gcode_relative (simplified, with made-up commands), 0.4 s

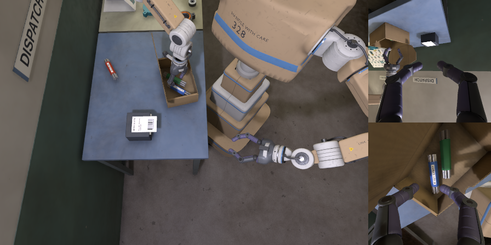R 336 -189 125, 11 -6 -99, -99 -1 -11, 40, tips 0 -29 146, 0 28 146. L 442 202 231, 34 -82 -45, 93 37 1, 28, tips 0 23 146, 0 -22 146. Base. Camera 705 216 1101, -23 -23 -95, -66 75 -3

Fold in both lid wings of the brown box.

T1 G91 G1 X0.2 Y-1.5 Z-0.3
T2 G91 G1 X0.0 Y0.6 Z-0.1 A0.0 B0.0 C0.0 S27.9
